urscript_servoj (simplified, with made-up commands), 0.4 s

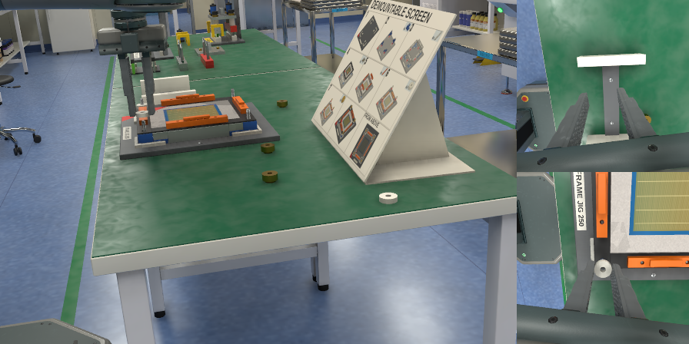R joints 87 26 -92 128 -94 89 21, 432 -61 88, 0 0 -100, 99 -16 0, 27. L joints 93 76 -91 118 -89 91 -43, 481 452 130, 0 0 -100, 99 11 0, 47. Torso joints 662. Base. Camera 449 -1375 385, 15 93 -33, 98 -19 -7
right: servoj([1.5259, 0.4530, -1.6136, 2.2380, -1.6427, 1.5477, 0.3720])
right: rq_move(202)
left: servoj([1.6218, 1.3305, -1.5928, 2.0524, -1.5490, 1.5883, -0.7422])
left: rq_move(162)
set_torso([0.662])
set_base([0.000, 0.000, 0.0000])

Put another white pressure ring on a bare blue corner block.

right: servoj([1.4995, 0.4495, -1.6321, 2.2354, -1.6804, 1.5370, 0.3757])
right: rq_move(221)
set_base([0.000, 0.000, -0.0002])
